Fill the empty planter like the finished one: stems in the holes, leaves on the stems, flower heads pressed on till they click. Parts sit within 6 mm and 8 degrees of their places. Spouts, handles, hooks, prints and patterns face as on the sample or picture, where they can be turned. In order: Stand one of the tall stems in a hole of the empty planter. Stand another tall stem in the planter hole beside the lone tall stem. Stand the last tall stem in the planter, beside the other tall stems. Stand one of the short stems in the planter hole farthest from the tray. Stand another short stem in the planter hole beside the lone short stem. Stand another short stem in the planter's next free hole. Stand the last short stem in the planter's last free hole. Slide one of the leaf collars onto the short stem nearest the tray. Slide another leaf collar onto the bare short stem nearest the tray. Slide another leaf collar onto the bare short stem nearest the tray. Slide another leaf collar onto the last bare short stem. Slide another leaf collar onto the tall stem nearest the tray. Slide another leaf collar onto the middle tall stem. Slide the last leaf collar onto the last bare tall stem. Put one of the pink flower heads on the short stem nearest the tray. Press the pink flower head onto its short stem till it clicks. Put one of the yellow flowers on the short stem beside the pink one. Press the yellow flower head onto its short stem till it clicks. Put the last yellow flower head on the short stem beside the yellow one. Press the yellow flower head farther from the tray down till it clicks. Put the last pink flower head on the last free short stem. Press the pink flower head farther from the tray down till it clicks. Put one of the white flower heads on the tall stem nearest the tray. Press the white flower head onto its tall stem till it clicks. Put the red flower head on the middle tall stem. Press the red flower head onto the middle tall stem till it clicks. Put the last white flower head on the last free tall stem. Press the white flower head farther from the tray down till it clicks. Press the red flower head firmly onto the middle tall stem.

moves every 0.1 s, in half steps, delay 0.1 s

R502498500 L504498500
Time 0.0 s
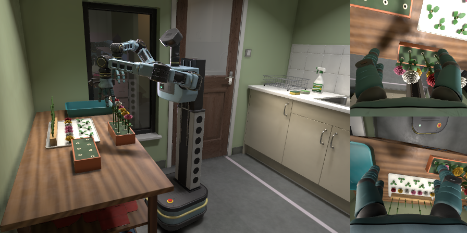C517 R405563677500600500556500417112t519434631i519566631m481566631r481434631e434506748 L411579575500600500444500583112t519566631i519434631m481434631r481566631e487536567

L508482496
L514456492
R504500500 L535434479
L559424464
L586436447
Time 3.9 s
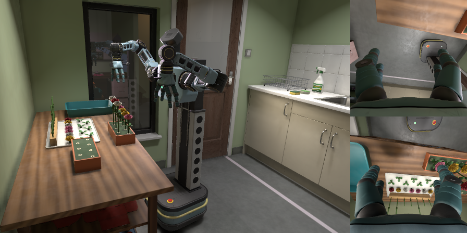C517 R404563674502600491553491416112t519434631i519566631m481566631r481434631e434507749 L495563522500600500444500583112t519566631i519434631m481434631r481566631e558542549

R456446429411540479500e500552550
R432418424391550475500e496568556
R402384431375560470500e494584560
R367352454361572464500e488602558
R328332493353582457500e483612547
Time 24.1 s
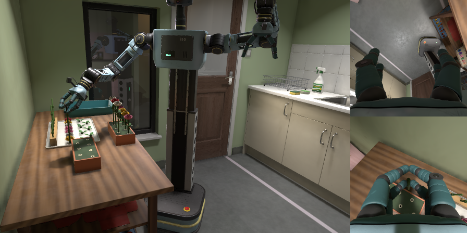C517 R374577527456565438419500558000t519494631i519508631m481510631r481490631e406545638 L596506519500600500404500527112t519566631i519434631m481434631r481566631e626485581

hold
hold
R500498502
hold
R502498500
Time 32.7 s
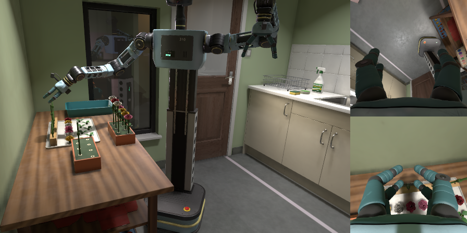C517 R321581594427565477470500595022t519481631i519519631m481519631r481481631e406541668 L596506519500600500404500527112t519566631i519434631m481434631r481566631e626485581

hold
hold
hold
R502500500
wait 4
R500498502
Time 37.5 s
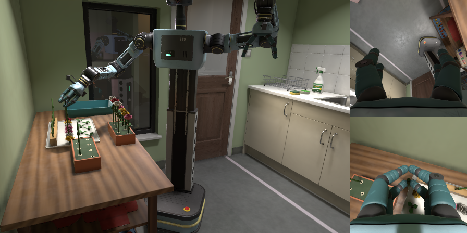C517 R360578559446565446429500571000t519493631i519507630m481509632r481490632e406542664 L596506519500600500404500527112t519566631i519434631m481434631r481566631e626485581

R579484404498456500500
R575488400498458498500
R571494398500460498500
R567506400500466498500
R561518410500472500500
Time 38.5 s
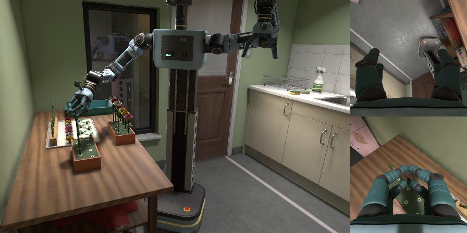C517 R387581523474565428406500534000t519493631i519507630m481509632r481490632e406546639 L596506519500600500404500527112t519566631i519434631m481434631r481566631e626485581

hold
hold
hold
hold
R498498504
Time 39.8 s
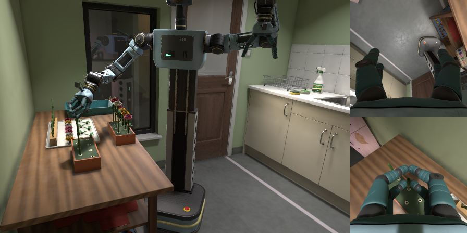C517 R387581523475565428406500534000t519493631i519507630m481509632r481490632e407546639 L596506519500600500404500527112t519566631i519434631m481434631r481566631e626485581

hold
R498502502
R498506500
R498510500e498496496
R498514500
R498516502
R500518502
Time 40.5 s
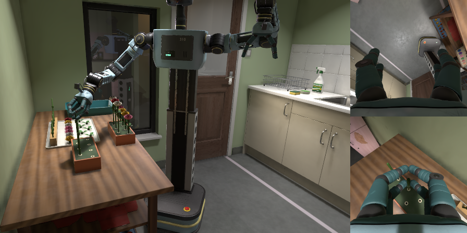C517 R387583523474565428406500534000t519493631i519507630m481509632r481490632e406546639 L596506519500600500404500527112t519566631i519434631m481434631r481566631e626485581

R500524504
R500530504
R502536502
R502540502
R500540502
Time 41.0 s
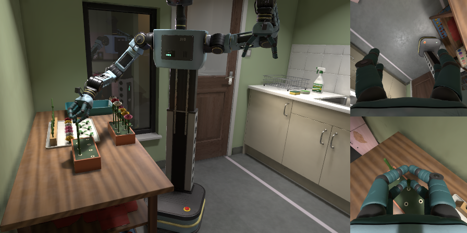C517 R387589523474565428406500534000t519493631i519507630m481509632r481491632e408547638 L596506519500600500404500527112t519566631i519434631m481434631r481566631e626485581

R498536502
R500522502
R500506502
hold
hold
hold
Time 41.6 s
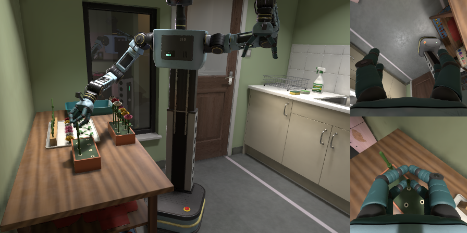C517 R387593522475565428406500534000t519493631i519507630m481509632r481491632e410549638 L596506519500600500404500527112t519566631i519434631m481434631r481566631e626485581

Rt500500499i500499500m500496498r500504498
R500498504t500495500i500505500m500501499r500499499
Rt500490500i500510500m500508499r500492499
Rt500489501i500511501m500509500r500491500
Rm500509500r500491500
Rm500505500r500495500
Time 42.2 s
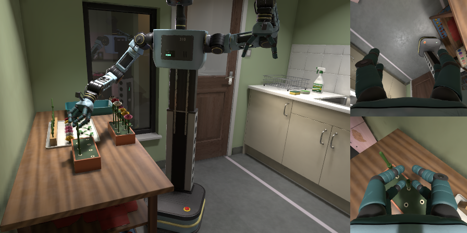C517 R387593523475565428406500534016t519483631i519516631m481516631r481484631e410549638 L596506519500600500404500527112t519566631i519434631m481434631r481566631e626485581

hold
hold
Ri500501500
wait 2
R500482502
R500462502
R500438502
R498426506e474478505
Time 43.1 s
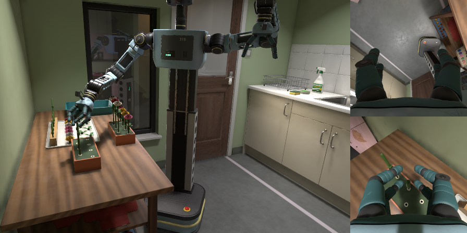C517 R387591523474565428406500534022t519481631i519519631m481519631r481481631e409548638 L596506519500600500404500527112t519566631i519434631m481434631r481566631e626485581

R487426524
R470434549500504500500
R452448579500512500500
R437460600500520500500
R427472612500528500500
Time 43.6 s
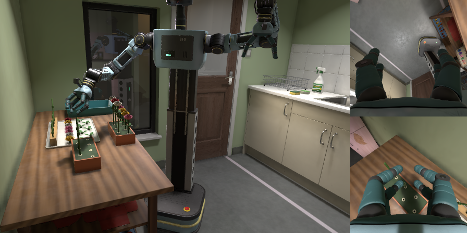C517 R383577529473565429407500536022t519481631i519519631m481519631r481481631e403543645 L596506519500600500404500527112t519566631i519434631m481434631r481566631e626485581

R422478614500532500500
R418484614500538500500e500476578
R417488611500542502500e510484570
R415492611500544502500e518494563
R415496611500546502500e526504553
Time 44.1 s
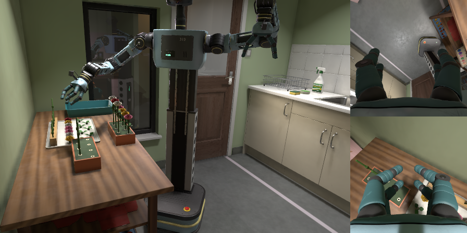C517 R366572553457565437418501557022t519481631i519519631m481519631r481481631e401537664 L596506519500600500404500527112t519566631i519434631m481434631r481566631e626485581

R414498613500548500500e531512545
R414500613502550500500e531514535
R412502613502552502500e527514527
R413504611502552502500e525514521
R413504611500552502500e522512515
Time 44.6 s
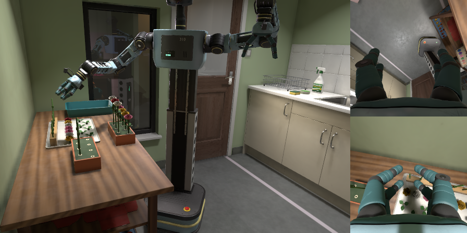C517 R347571577438565455442501581022t519481631i519519631m481519631r481481631e406538674 L596506519500600500404500527112t519566631i519434631m481434631r481566631e626485581

R412506613500550502500e518512511
R414508615500550502500e514510506
R414510615502548500500e508508500
R414512613502546500500e502504496
R414514613502544500500e498502494
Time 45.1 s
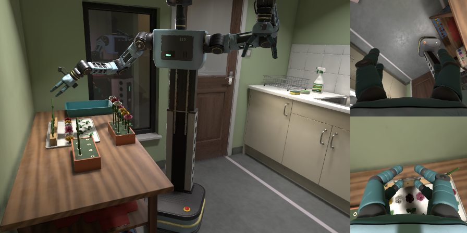C517 R328572600426564480474501597022t519481631i519519631m481519631r481481631e410540676 L596506519500600500404500527112t519566631i519434631m481434631r481566631e626485581

R416516615500540502500e494500494
R416518615500536502500e492496494
R420520614500532502500e490494494
R427524608502526500500e486492492
R443530586502518500500e490494494
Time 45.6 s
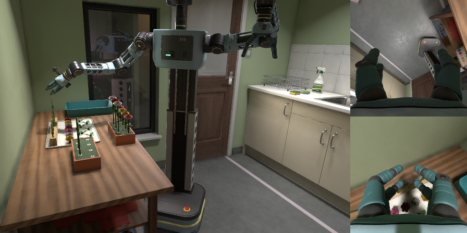C517 R310575624423564501502501600022t519481631i519519631m481519631r481481631e409539675 L596506519500600500404500527112t519566631i519434631m481434631r481566631e626485581

R460530563
R479524535
hold
R500504508
hold
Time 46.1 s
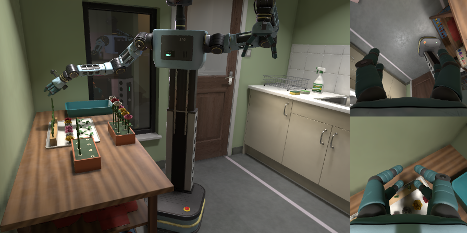C517 R301581637424564507509500600022t519481631i519519631m481519631r481481631e407538674 L596506519500600500404500527112t519566631i519434631m481434631r481566631e626485581

hold
hold
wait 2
R504500500
hold
hold
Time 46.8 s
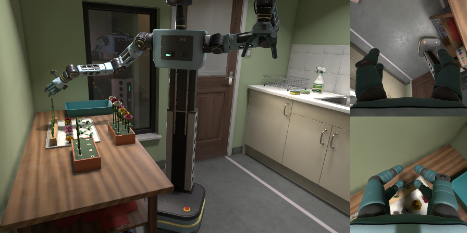C517 R301581637424564508510500600022t519481631i519519631m481519631r481481631e407539674 L596506519500600500404500527112t519566631i519434631m481434631r481566631e626485581

hold
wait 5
R500518502
R502536502
R502556504498500500500
R502562502
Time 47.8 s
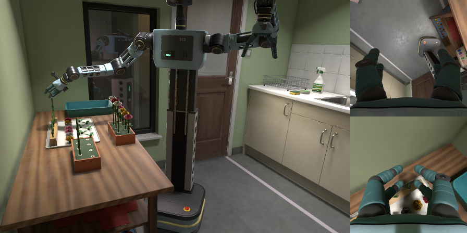C517 R301585637424564508510500600022t519481631i519519631m481519631r481481631e408539673 L596506519500600500404500527112t519566631i519434631m481434631r481566631e626485581

R502560502e503512482
R502552502t500505500i500494500m500495500r500505500e500508484
R502534502
R502518502t500505500i500494500m500495500r500505500
Rt500505500i500494500m500495500r500505500
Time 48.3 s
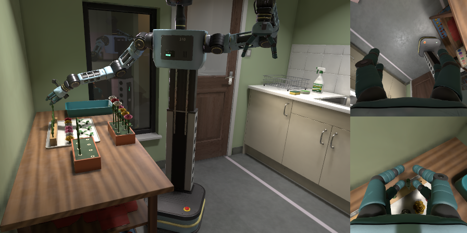C517 R302596637424564507510500600013t519485631i519515631m481516631r481484631e408542670 L596506519500600500404500527112t519566631i519434631m481434631r481566631e626485581

Rt500505500i500494500m500495500r500505500
Rt500505500i500494500m500495500r500505500
Rt500505500i500494500m500495500r500505500
Rt500505500i500495500m500495500r500505500
Rt500502499i500497499m500496499r500503499
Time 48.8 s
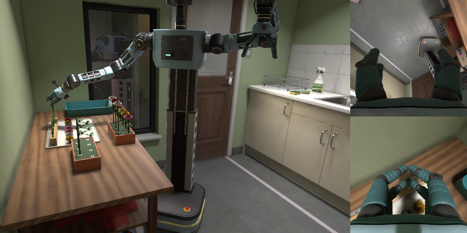C517 R302596637424564507510500600000t519492631i519507632m481510632r481490631e408542670 L596506519500600500404500527112t519566631i519434631m481434631r481566631e626485581

Ri500497498m500496498r500503498
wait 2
R502482502
R502462502i500498499
R502438502
R504426500e497482526
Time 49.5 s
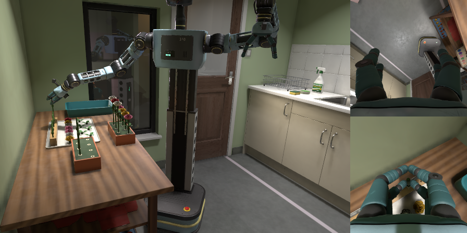C517 R302594637424564507509500600000t519492631i519506631m481510631r481489631e408542671 L596506519500600500404500527112t519566631i519434631m481434631r481566631e626485581

R520430485500498500500e503488526
R543446467500496500500e513498524
R570462444500488500500e525508525
R586472427500480500500e531510525
R595478413500472500500e529508525
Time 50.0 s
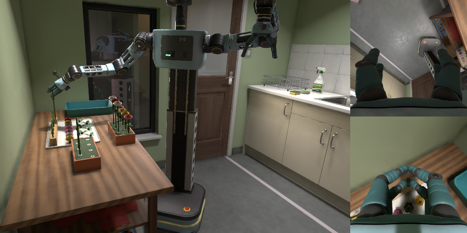C517 R308581632424564505507501600000t519492631i519506631m481510631r481489631e410540676 L596506519500600500404500527112t519566631i519434631m481434631r481566631e626485581

R595482407500466500500e525506521
R593486405500460500500e519502519
R589488403500458500500e512498514
R587490401500456500500e504494510
R583490398498454500500e494492506
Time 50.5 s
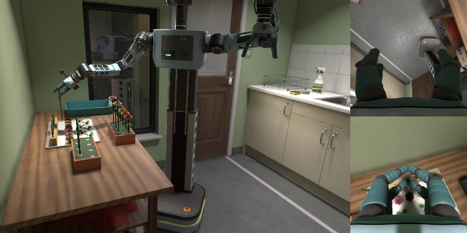C517 R328577612424564486482500598000t519492631i519506631m481510631r481489631e415541681 L596506519500600500404500527112t519566631i519434631m481434631r481566631e626485581

R581490396498452500500e486490500
R577490394498450498500e480488493
R575490394500452498500e472486485
R573492392500452500500e467484479
R571494392500452500500e461484471
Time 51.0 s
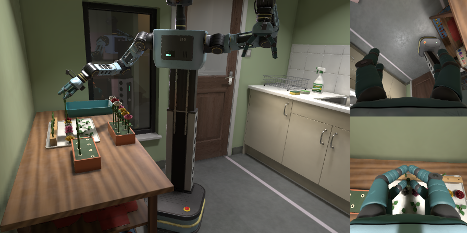C517 R345575589433564462450500587000t519492631i519506631m481510631r481489631e413539680 L596506519500600500404500527112t519566631i519434631m481434631r481566631e626485581

R571496390498452500500e457482463
R569496388498454498500
R570498386498456498500
R571504388500458498500
R573510390500462500500
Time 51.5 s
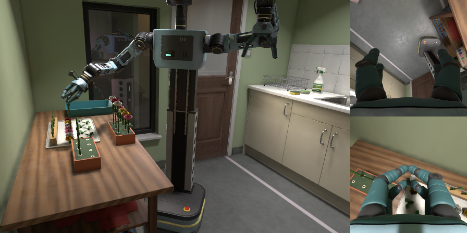C517 R361574564450564442424500565000t519492631i519506631m481510631r481489631e404537671 L596506519500600500404500527112t519566631i519434631m481434631r481566631e626485581

R573518396498466500500
R571524406498472500500e498524428
R558532430e508526442
R541534453
R523526477
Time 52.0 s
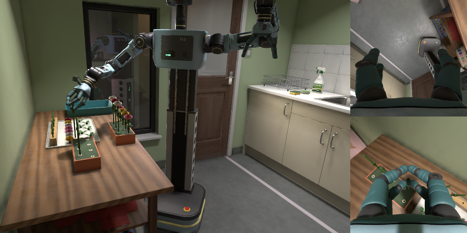C517 R376578543464564432412499547000t519492631i519506631m481510631r481489631e402540657 L596506519500600500404500527112t519566631i519434631m481434631r481566631e626485581

hold
hold
hold
hold
hold
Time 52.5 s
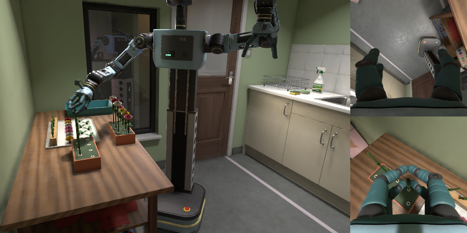C517 R379581540465564432411500546000t519492631i519506631m481510631r481489631e404543654 L596506519500600500404500527112t519566631i519434631m481434631r481566631e626485581

hold
hold
R498498504
hold
hold
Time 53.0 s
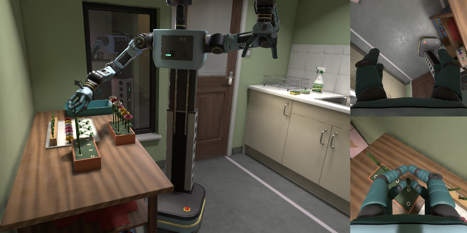C517 R379581540465564432411500546000t519492631i519506631m481510631r481489631e403543654 L596506519500600500404500527112t519566631i519434631m481434631r481566631e626485581

hold
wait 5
R502506502
R502514502
R502520502
R502520502
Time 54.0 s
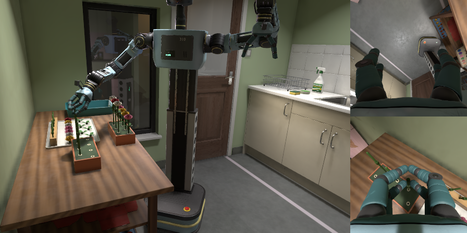C517 R379582540465564432411500546000t519492631i519506631m481510631r481489631e404543654 L596506519500600500404500527112t519566631i519434631m481434631r481566631e626485581

R502524502
R500530502
R500536502
R500540500
R498542502
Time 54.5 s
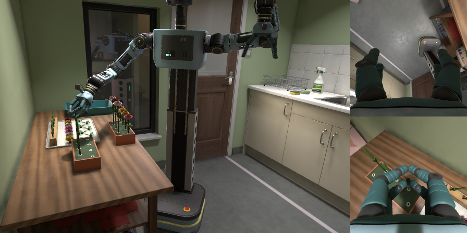C517 R379588540465564432411500546000t519492631i519506631m481509631r481490631e406545653 L596506519500600500404500527112t519566631i519434631m481434631r481566631e626485581

R498538502
R498522502
R500506502
hold
hold
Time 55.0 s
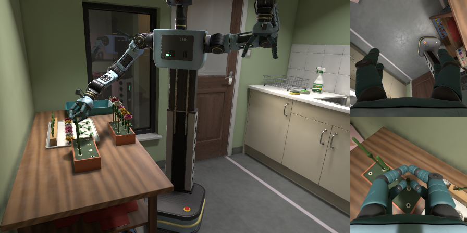C517 R379593539465564432411500546000t519492631i519506631m481509631r481490631e408547652 L596506519500600500404500527112t519566631i519434631m481434631r481566631e626485581

hold
Rt500500499i500499499m500498499r500502499
Rt500495500i500505500m500503500r500498500
Rt500491500i500511500m500508500r500493500
Rt500490501i500512501m500509500r500492500
Rr500493500
R500498502i500505500
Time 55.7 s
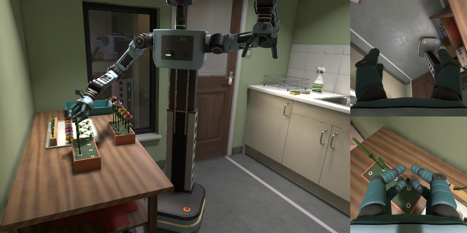C517 R379593539465564432411500546013t519485631i519514631m481515631r481485631e408547653 L596506519500600500404500527112t519566631i519434631m481434631r481566631e626485581

hold
hold
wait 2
R500482502
R500462502e482484503
R500438502
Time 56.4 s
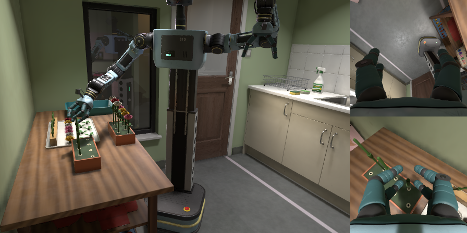C517 R379592539465564432411500546021t519481631i519519631m481519631r481481631e408547653 L596506519500600500404500527112t519566631i519434631m481434631r481566631e626485581

R498426506
R487426522
R473436541500504500500
R452456567500514500500
R433476584500522500500e490468560
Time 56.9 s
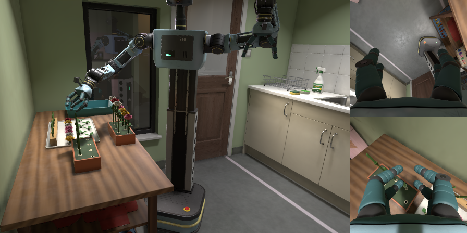C517 R376578544464564432412500547021t519481631i519519631m481519631r481481631e402541657 L596506519500600500404500527112t519566631i519434631m481434631r481566631e626485581

R421494596500530500500e504480560
R417506598500536500500e514490554
R415516597500540500500e525506545
R413522595500544500500e529514535
R413526595500546500500e529520525
